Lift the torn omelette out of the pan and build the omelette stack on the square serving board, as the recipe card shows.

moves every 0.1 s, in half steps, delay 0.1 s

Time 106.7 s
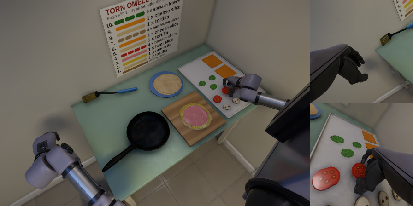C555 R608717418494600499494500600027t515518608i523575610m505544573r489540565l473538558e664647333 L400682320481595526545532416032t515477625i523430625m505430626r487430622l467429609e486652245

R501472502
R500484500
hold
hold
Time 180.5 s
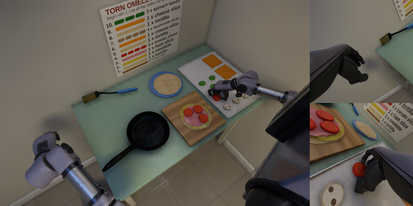C555 R592722409498600495415501553024t515519608i523573609m505543567r489540559l473538554e662647340 L400682320481595526545532416032t515477625i523430625m505430626r487430622l467429609e486652245

Rt501502500i500499500m500500502r500500502l500501501
R502500499m500500503r500500503l500500502
R501496497t500502500m500500503l500500503
R499490498m500500503r500500502
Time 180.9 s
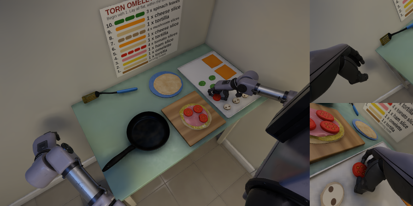C555 R592722409498600495415501553026t515518608i523574609m505544569r489541561l473539555e662647340 L400682320481595526545532416032t515477625i523430625m505430626r487430622l467429609e486652245

R499484498t500502500i500498500r500499502l500499502
R496474495m500500502r500499502
R488468488
R472468471498498501500r500500501
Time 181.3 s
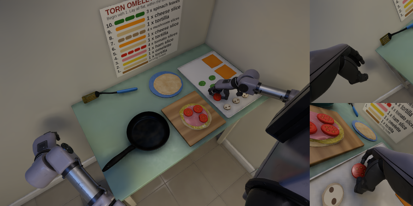C555 R591718408499600495415501553024t515519609i523573609m505544572r489540564l473538558e665645340 L400682320481595526545532416032t515477625i523430625m505430626r487430622l467429609e486652245

R457472455498496501500t500498500i500502500m500500502r500500502l500500501
R442480440500492500500t500496500i500504500
R449490446500490500500l500500501
R473496472
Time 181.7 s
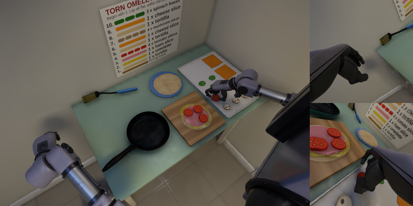C555 R583713399499600495413501550026t515518608i523575609m505544574r489540566l473537559e661649334 L400682320481595526545532416032t515477625i523430625m505430626r487430622l467429609e486652245

hold
R501500502
hold
hold
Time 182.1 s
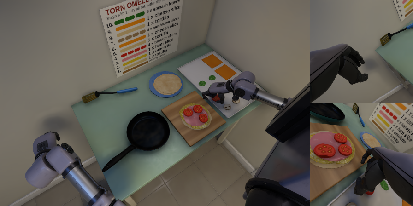C555 R580712396499600494412502548029t515516608i524577609m505544574r489540566l473537559e659652331 L400682320481595526545532416032t515477625i523430625m505430626r487430622l467429609e486652245

hold
R518496506500502500500t500498502i500502502
R538494512500504500500
R559492521501506502500
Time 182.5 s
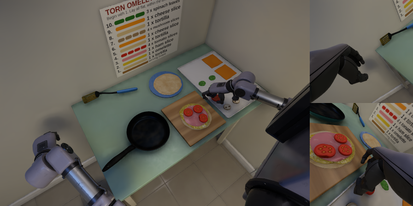C555 R581712396499600494412502548030t515515609i524577610m505544574r489540566l473537559e660650332 L399682320481595526545532416032t515477625i523430625m505430626r487430622l467429609e486652245

R566492522501506502500
R555492518500506500500
R535494511
R518498506501502502500
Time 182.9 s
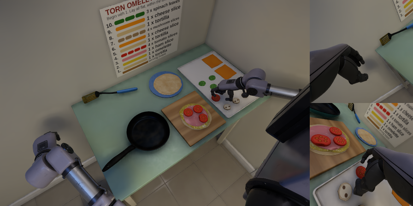C555 R593710400498600495414501552032t515514610i524579611m505544574r489540566l473537559e673637340 L400682320482595526545532416032t515477625i523430625m505430626r487430622l467429609e486652245

R508500503
hold
R500500500
hold
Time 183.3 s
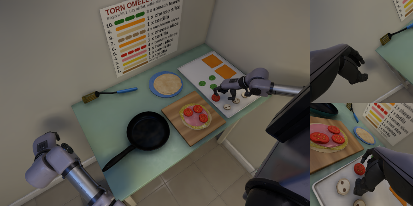C555 R596710401497600495415500553032t515514610i524579611m505544574r489540566l473537559e676633341 L400682320481595526545532416032t515477625i523430625m505430626r487430622l467429609e486652245

hold
R491514515501498497500
R484530529501496497500
R477540532499496498500
R478542529499496498500
